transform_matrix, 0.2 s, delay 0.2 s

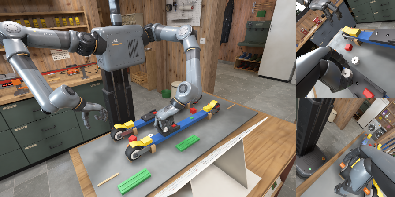R 314 -313 137, 1 1 -100, -20 98 1, 66, tips 17 5 124, 27 88 125, 6 88 125, -13 41 66. L 519 -50 89, 0 0 -100, 42 91 0, 21, tips 16 -27 123, 25 -65 125, 6 -65 124, -14 -42 56. Base. Camera 1001 -462 576, -74 50 -45, 59 81 -6
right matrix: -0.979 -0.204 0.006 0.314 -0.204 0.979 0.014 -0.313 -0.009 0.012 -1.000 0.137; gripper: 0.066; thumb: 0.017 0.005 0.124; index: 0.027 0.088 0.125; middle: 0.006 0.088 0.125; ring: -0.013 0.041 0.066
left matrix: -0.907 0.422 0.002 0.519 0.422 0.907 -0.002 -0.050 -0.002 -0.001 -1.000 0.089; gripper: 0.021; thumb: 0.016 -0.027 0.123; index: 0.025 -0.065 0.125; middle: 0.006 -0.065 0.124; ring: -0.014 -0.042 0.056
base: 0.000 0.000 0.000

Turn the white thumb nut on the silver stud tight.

right matrix: -0.979 -0.204 0.006 0.314 -0.204 0.979 0.014 -0.314 -0.009 0.013 -1.000 0.137; thumb: 0.017 0.006 0.124; index: 0.027 0.087 0.125
left matrix: -0.326 0.945 -0.001 0.520 0.945 0.326 0.003 -0.049 0.003 0.000 -1.000 0.089; gripper: 0.007; thumb: 0.021 -0.063 0.108; index: 0.023 -0.046 0.117; middle: 0.006 -0.047 0.116; ring: -0.013 -0.042 0.056
base: 0.000 0.000 0.001
